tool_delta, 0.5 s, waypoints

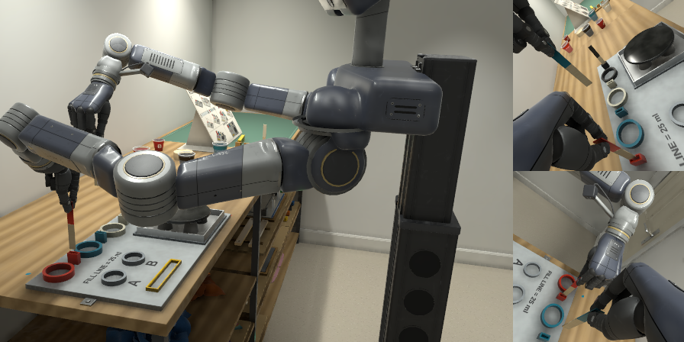R -364 274 1083, -2 100 -6, -32 -6 -95, 0, tips 15 41 125, 16 54 126, 6 44 68, -10 41 60, -22 40 55. L -389 386 970, 0 100 9, -9 9 -99, 0, tips 15 -39 124, 17 -52 126, 7 -44 69, -10 -41 61, -21 -40 55. Base. Camera 538, 1 29 96, 100 -4 0

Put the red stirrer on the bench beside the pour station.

R500500500t502506498i501494498m500500500r500500500l500500500 L501501519t501496499i501505498m500500501r500500500l500500500 B500500500
